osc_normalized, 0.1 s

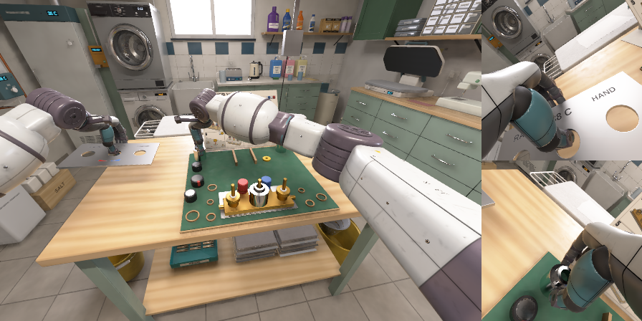R 973 49 82, 0 1 -100, 97 25 0, 29, tips 22 24 153, 22 92 154, 9 54 85. L 924 345 142, 19 0 -98, -98 0 -19, 50, tips 21 -23 153, 30 -93 155, 6 -93 155. Base. Head -10 33. Camera 240 -15 478, 83 -14 -55, -17 -99 0

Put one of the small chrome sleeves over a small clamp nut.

[-0.070, -0.024, 0.097, 0.006, -0.002, -0.007, 0.76, 0.000, 0.000, 0.000, 0.000, 0.000, 0.000, 0.000, 0.001, -0.012, 0.000, 0.000, 0.000, 0.000, 0.000, 0.000, 0.41, 0.000, 0.000, 0.000, 0.000, 0.000, 0.000, 0.000, 0.000, 0.000, 0.000, 0.000, 0.000, 0.000, 0.000]
